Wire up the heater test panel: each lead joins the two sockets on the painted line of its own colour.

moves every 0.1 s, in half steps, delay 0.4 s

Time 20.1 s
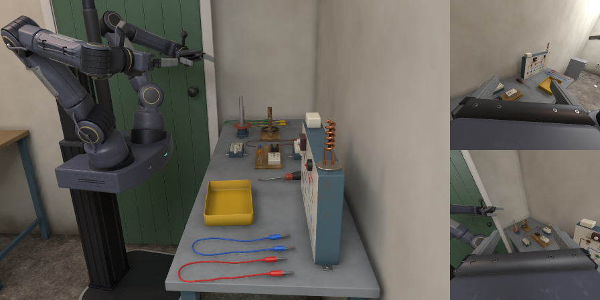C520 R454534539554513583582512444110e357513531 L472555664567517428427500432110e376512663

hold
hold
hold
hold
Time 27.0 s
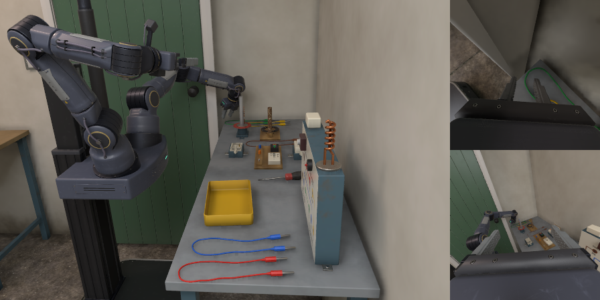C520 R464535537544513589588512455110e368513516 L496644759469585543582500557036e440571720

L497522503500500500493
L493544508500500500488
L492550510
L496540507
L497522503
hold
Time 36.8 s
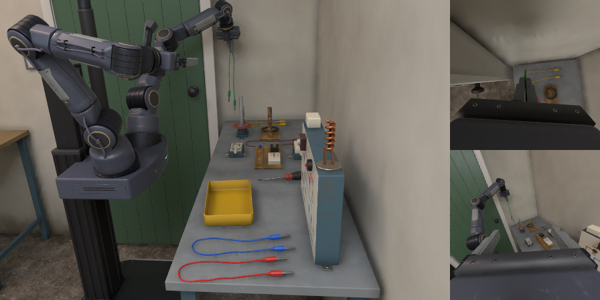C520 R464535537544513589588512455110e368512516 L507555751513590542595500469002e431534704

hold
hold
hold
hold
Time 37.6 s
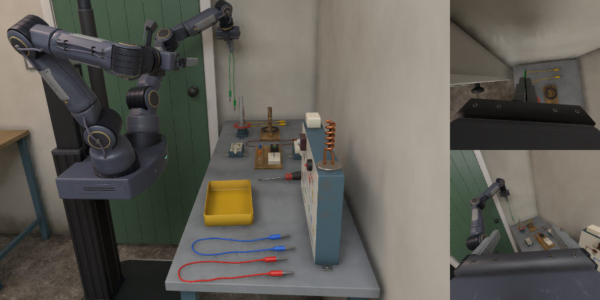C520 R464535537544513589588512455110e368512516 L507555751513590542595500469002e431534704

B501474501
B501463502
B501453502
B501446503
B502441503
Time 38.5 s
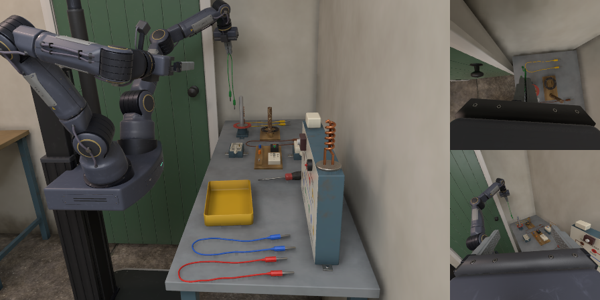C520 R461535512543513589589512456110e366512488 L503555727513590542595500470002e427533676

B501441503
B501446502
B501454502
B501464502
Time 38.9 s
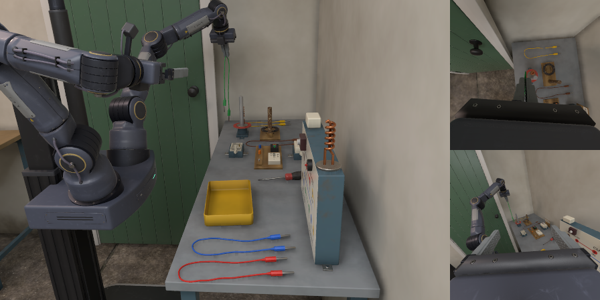C520 R460535485542513590589512456110e364512459 L499555700513590542596500471002e424533648

B501475501
B501487500
hold
hold
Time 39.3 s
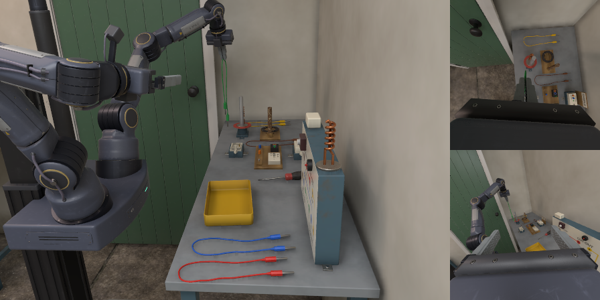C520 R458535463541513590590512457110e363512439 L496555678512590543596500471002e421533628

hold
hold
hold
hold
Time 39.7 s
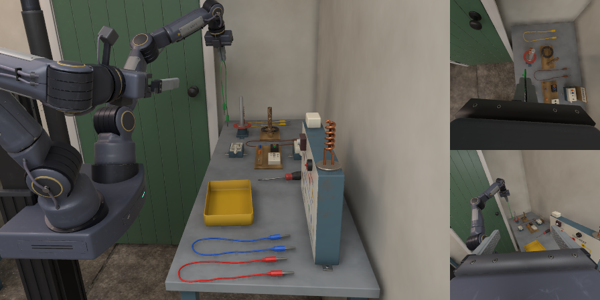C520 R458535458541513590590512457110e363512435 L496555674512590542596500472002e421534625

hold
hold
hold
hold
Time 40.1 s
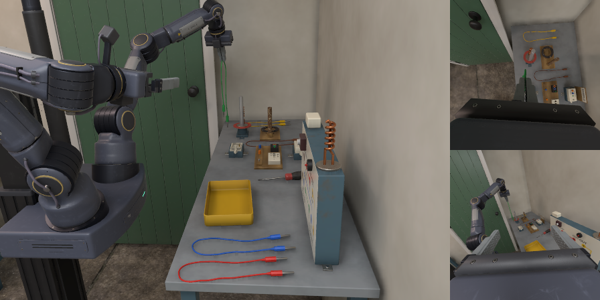C520 R458535459541513590590512457110e363512435 L496555674512590542596500471002e421534625

hold
hold
hold
hold
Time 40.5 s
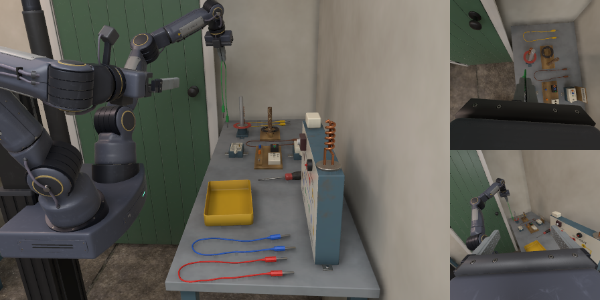C520 R458535459541513590590512457110e363512435 L496555674512590542596500471002e421533625

hold
hold
hold
hold
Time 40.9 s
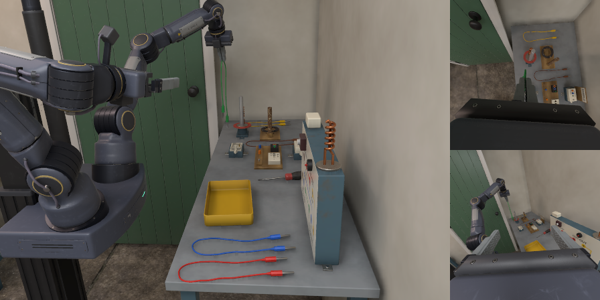C520 R458535459541513590590512457110e363512435 L496555674512590542596500471002e421533625

hold
hold
hold
hold
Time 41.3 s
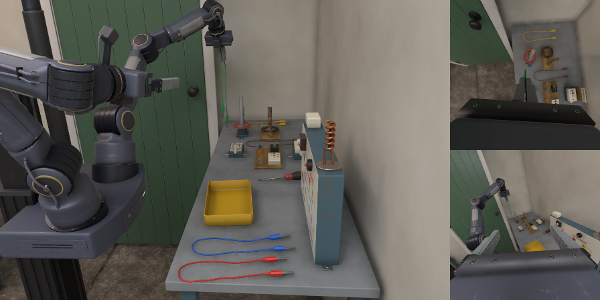C520 R458535459541513590590512457110e363512435 L496555674512590542596500471002e421534625

hold
L503498491500502500500
L508500482503506499500
L516500472503508499500
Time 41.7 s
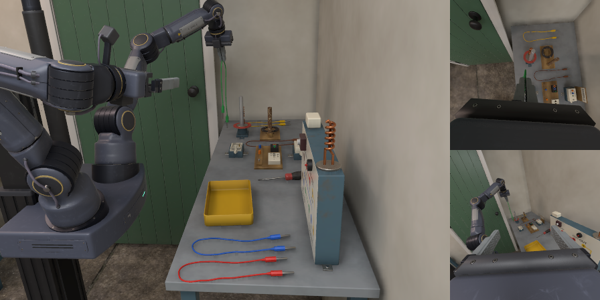C520 R458535459541513590590512457110e363512435 L496555674512590542596500471002e421534625

L519500464503508499500
L526500454501508498500
L531502447501508498500
L539502435501508498500
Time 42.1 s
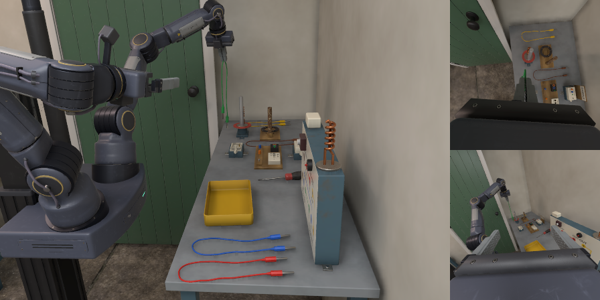C520 R458535459541513590590512457110e363512435 L498556671514589543595500468002e421533625

L543504428503506499500
L549504417502506501500
L554506410500508500500
L554506409501508498500
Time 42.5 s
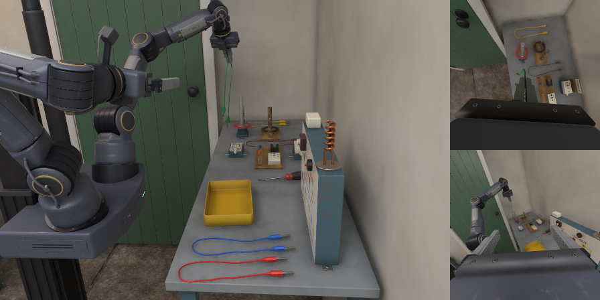C520 R458535459541513590590512457110e363512435 L505556660518589543593500463002e423532623

L557506407503508499500
L557504407503508499500
L554504409501506498500
L554506409501506498500e564518467
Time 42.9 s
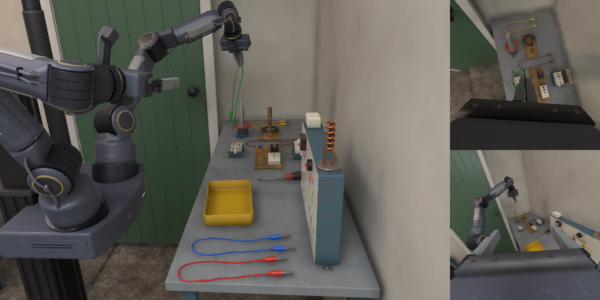C520 R458535459541513590590512457110e363512435 L517558641520588543591500458002e432533619

L554504410503508499500e564520460
L554504409503508499500
L554506410501506498500
L550510415501504498500
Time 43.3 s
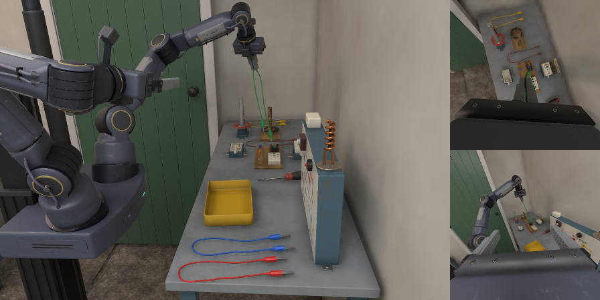C520 R458535459541513590590512457110e363512435 L530559621523587543588500453002e445535612

L544514426
L539520435
L532526443
L527528452
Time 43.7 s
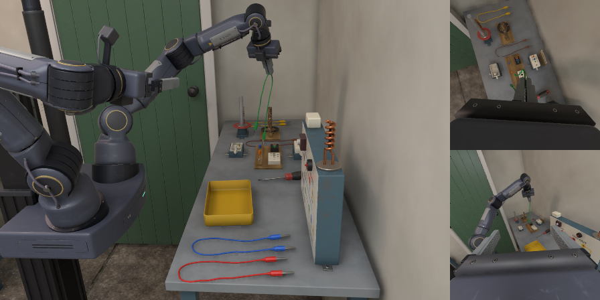C520 R458535458541513590590512457110e363512435 L542561602525587543586500449002e458539601

L521528463
L515522474
L511518480
L504508489
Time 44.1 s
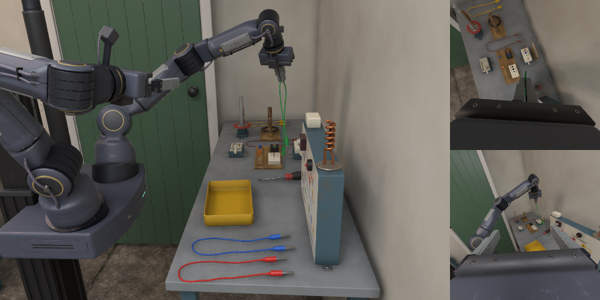C520 R458535458541513590590512457110e362513435 L550567589525587543586500449002e467543590

hold
hold
hold
hold
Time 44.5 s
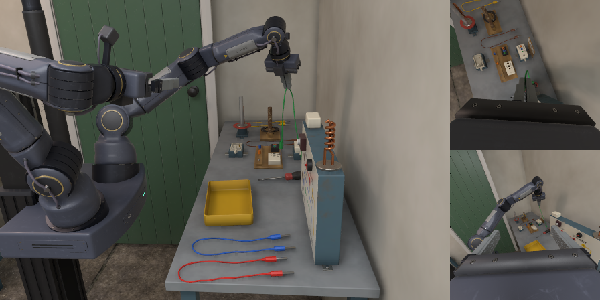C520 R458535458541513590590512457110e362513435 L553571584525587543586500449002e469545587

hold
L497500503
hold
hold
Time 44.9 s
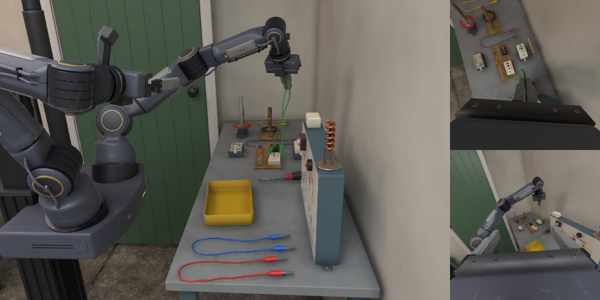C520 R458535458541513590590512457110e362513435 L553571584526587543586500449002e469545587

hold
hold
hold
hold
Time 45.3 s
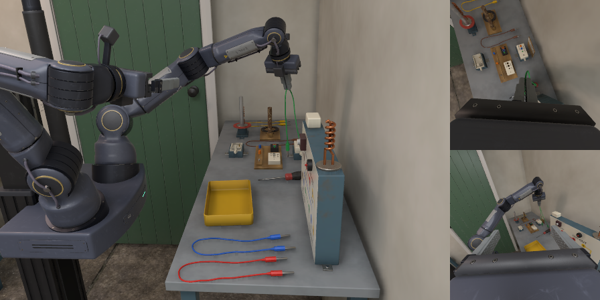C520 R458535458541513590590512457110e362513435 L553571585526587543586500449002e469545588

hold
hold
hold
hold
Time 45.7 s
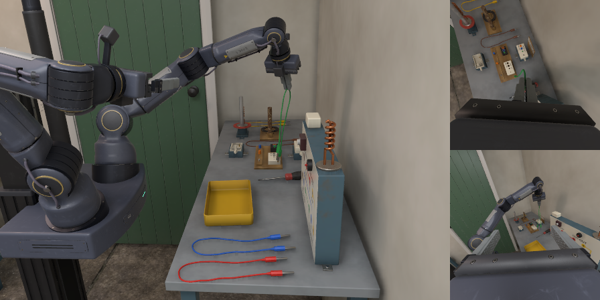C520 R458535458541513590590512457110e362513435 L553571585526587543586500449002e469545588

hold
hold
hold
hold
